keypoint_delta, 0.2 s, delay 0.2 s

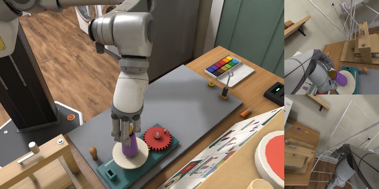R -492 361 276, 0 100 0, 27 0 -96, 104, tips 9 -10 133, 25 112 135, 7 113 135, -11 113 131. L -53 467 349, 0 100 0, 14 0 99, 43, tips 14 -21 134, 26 -80 135, 7 -80 135, -11 -43 71. Camera 651, -2 71 70, 100 3 0

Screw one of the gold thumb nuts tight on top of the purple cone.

R500500500 L501497500489500494516500506t501492499i500504500m500504499r500500499
